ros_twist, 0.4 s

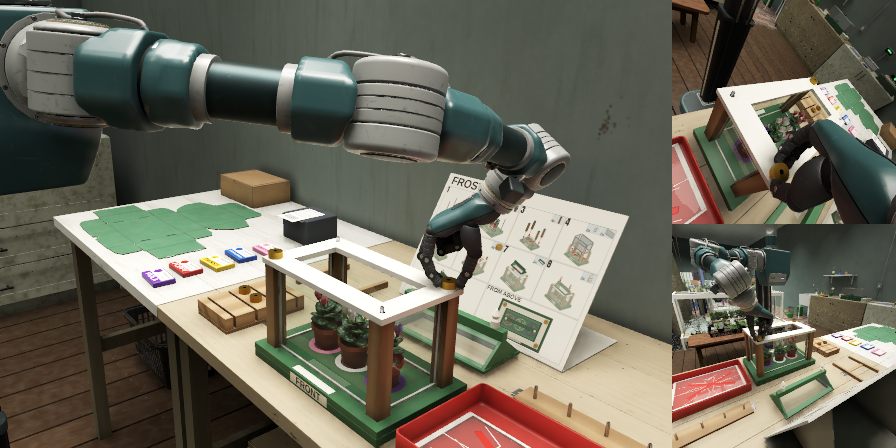R 532 -316 212, 0 0 -100, -48 88 0, 18, tips 14 30 124, 23 62 124, 6 63 125, -10 43 56, -22 42 51. Base. Camera -139 -849 565, 61 73 -30, 77 -64 1

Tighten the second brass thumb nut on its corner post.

twist: {linear: {x: -0.001, y: 0.002, z: 0.004}, angular: {x: 0.00, y: 0.00, z: -0.40}}
gripper: {position: 0.020}
thumb: {thumb_x: -0.003, thumb_y: -0.034, thumb_z: 0.008}
index: {index_x: 0.001, index_y: 0.008, index_z: 0.002}
middle: {middle_x: 0.000, middle_y: 0.014, middle_z: 0.005}
ring: {ring_x: 0.000, ring_y: 0.000, ring_z: 0.000}
little: {little_x: 0.000, little_y: 0.000, little_z: 0.000}
cmd_vel: {linear: {x: 0.000, y: 0.000}, angular: {z: 0.000}}
